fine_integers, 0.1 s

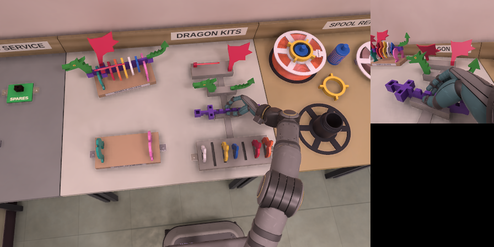R 602 -85 43, 0 76 -65, 100 0 0, 12, tips 13 27 105, 17 51 105, 4 53 105. Base. Camera 213 139 981, 35 -6 -93, -11 -99 3
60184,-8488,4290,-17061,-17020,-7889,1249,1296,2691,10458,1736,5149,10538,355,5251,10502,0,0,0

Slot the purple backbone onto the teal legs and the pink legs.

60090,-8459,4062,-17062,-17017,-7888,350,1290,3133,10451,1735,4689,10521,355,4801,10501,-8,10,2
